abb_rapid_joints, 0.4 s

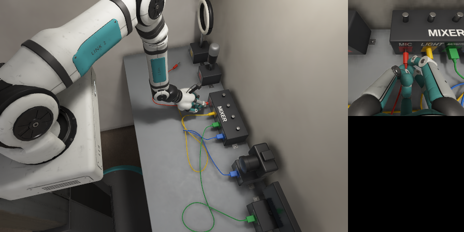R joints -42 81 98 42 -46 144, 542 268 43, 73 0 -68, -55 -59 -59, 15, tips 0 17 124, 18 -6 147, 6 6 147, 13 -17 91, -7 -3 147. Torso joints 956. Base. Camera 291 -268 936, 11 49 -87, 97 -23 0
MoveAbsJ [-41.7,81.0,98.3,41.8,-46.5,143.8], vmax, fine, tool0;
g_MoveTo 14.9;
Set_thumb [0.0,16.7,124.1];
Set_index [17.9,-5.5,147.0];
Set_middle [5.6,5.8,146.9];
Set_ring [13.3,-16.8,91.2];
Set_little [-7.0,-2.9,147.1];
Set_torso [955.6];
Set_base [0.0,0.0,0.0];

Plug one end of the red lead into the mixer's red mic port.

MoveAbsJ [-41.1,80.6,98.0,41.6,-46.0,143.2], vmax, fine, tool0;
g_MoveTo 14.8;
Set_thumb [0.0,18.9,120.8];
Set_index [17.3,-5.3,146.7];
Set_middle [-1.7,0.0,140.3];
Set_ring [12.8,-16.8,93.1];
Set_little [1.2,0.2,140.2];
